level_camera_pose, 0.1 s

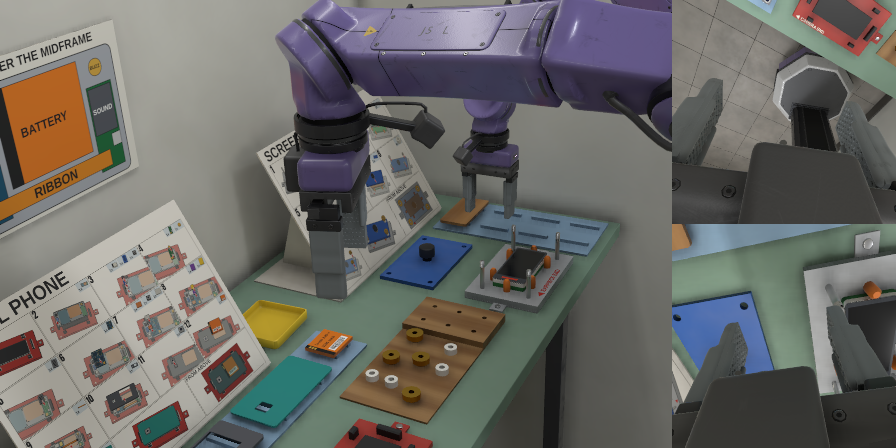R 236 706 1518, 0 100 0, 86 0 -51, 66. L -24 408 778, 0 100 0, 21 0 98, 94. Base. Camera 803, -3 43 90, 100 7 0
R559677630500600500586500449066 L494602445500600500521500598094 B500500500

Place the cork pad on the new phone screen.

R554677648499600501585501448066 L494602444
